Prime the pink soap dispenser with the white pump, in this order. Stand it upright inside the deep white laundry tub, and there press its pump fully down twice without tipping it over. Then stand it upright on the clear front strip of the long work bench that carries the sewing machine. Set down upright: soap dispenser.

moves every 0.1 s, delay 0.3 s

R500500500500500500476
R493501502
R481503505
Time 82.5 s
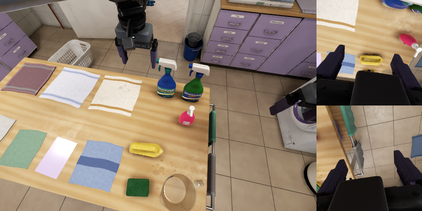C561 R610603298500600500598500480094e620524225 L484587340500600500598500479094e435513281

R468505509
R457507512
R451507514e483496522
R450507514e480496524
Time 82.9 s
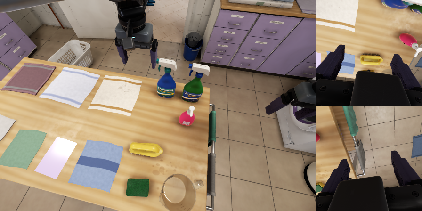C561 R605604299500600500598500480077e619524227 L484587340500600500598500479094e435513281

R450508514e480499525
R450508514e478500526
R450507515e475501527
R450507514e473502526
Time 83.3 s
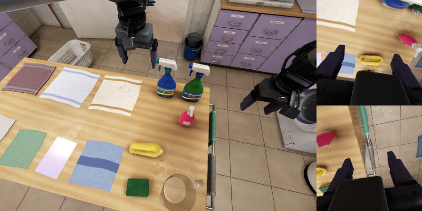C561 R583607305501600500598499480070e612522236 L484587340500600500598500479094e435513281

R450509514e471503526
R451511514e470506526
R454517513e471509525
R459524512e473513524
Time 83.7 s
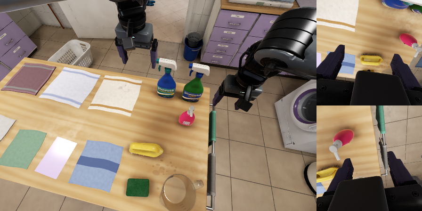C561 R561610312500600500598500480070e600523248 L484587340500600500598500479094e435513281

R470526508
R485525504
R495517502
R499507501
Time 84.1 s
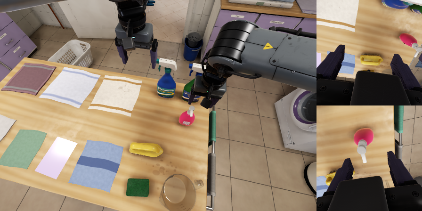C561 R541619317500600500598500480070e587527260 L484587340500600500598500479094e435513281

hold
hold
R501502499500500500478
R500511500
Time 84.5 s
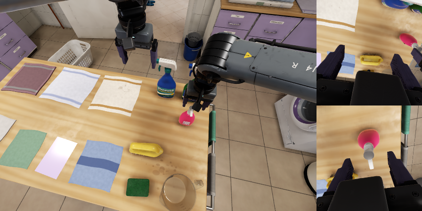C561 R538625318500600500598500480070e584531264 L484587340500600500598500479094e435513281

R500522500e505520508
R500529500
R500531500
R500526500
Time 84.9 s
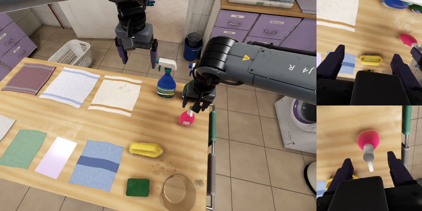C561 R539629318500600500598500480070e585533264 L484587340500600500598500479094e435513281

R499518500
R500509500
hold
hold
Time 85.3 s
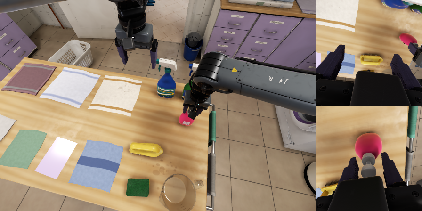C561 R539641318500600500598500480048e586542268 L484587340500600500598500479094e435513281

R499499500500500500470
hold
R500500500
hold
hold
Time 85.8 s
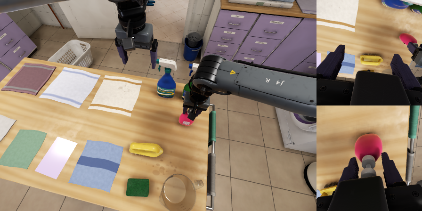C561 R538642318500600500598500480048e586544268 L484587340500600500598500479094e435513281

hold
hold
hold
R500499500
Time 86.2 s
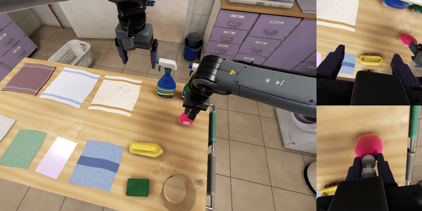C561 R538642318500600500598500480026e586544268 L484587340500600500598500479094e435513281

R500492500500500500490
R500484500
R500475501
R500469501
R500472501
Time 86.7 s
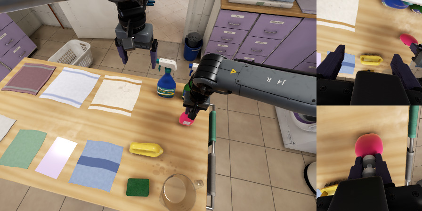C561 R538640318500600500598500480025e586543268 L484587340500600500598500479094e435513281

R500480501
R501489500
hold
R500499500
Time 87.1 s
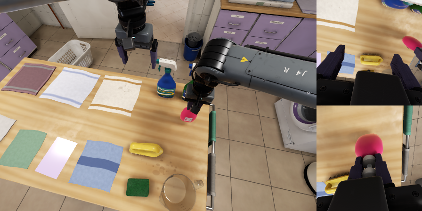C561 R538628318500600500598500480025e586536265 L484587340500600500598500479094e435513281

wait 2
B501498498
B502494495
B504489492
B506484489
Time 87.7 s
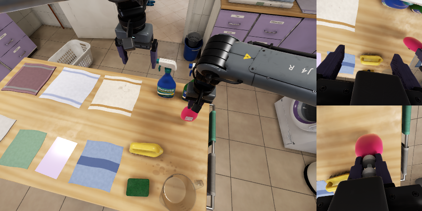C561 R538627318500600500598500480025e587536265 L484587340500600500598500479094e436513282

B508480486
B509476482
B510472479
B512468476
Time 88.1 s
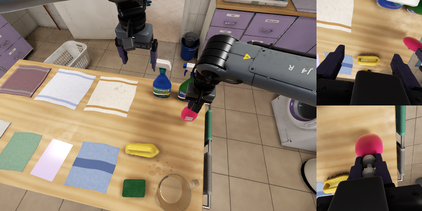C561 R538627318500600500598500480025e586536265 L484587340500600500598500479094e435513281

B513464474
B514460471
B515457468
B517453465
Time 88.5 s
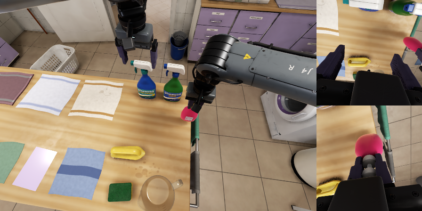C561 R538627318500600500598500480025e586536265 L484587340500600500598500479094e435513282

B518450463
B519447461
B519444459
B520441457
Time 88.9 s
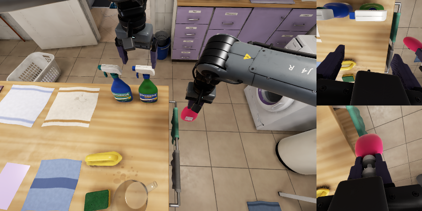C561 R538627318500600500598500480025e586536265 L484587340500600500598500479094e435513281

B521439456
B522437454
B522436453
B522435452
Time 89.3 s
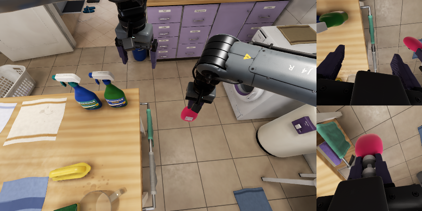C561 R538627318500600500598500480025e586536265 L484587340500600500598500479094e435513281

B522433451
B523432450
B523431449
B523431449
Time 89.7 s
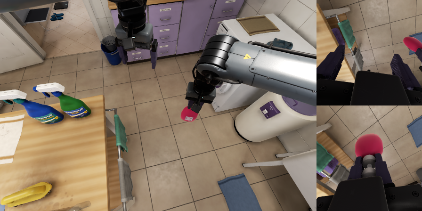C561 R539627318500600500598500480025e586536265 L484587340500600500598500479094e435513281

B523431450
B524432450
B523432450
B523433451
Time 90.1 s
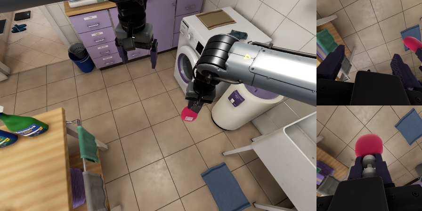C561 R539627318500600500598500480025e586536265 L484587340500600500598500479094e435513281

B522434452
B522435453
B521437454
B521440456
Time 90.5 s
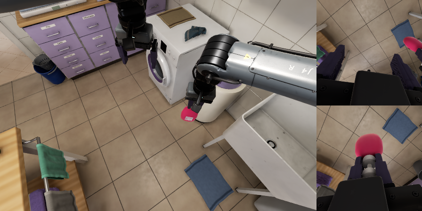C561 R539627318500600500598500480025e586536265 L484587340500600500598500479094e435513281

B520442457
B520444459
B519447461
B517450463
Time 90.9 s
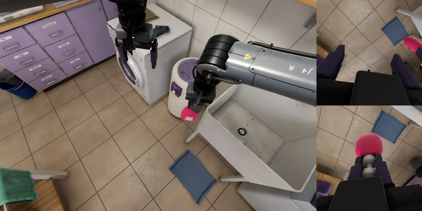C561 R539627318500600500598500480025e586536265 L484587340500600500598500479094e435513281

B516453465
B515457468
B515460471
B514464474
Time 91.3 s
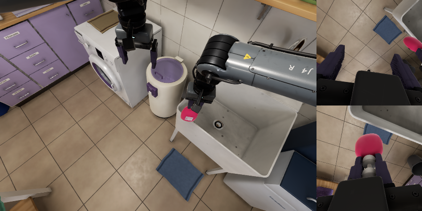C561 R539627318500600500598500480025e586536265 L484587340500600500598500479094e435513281

B512468476
B510472479
B509476482
B507480485
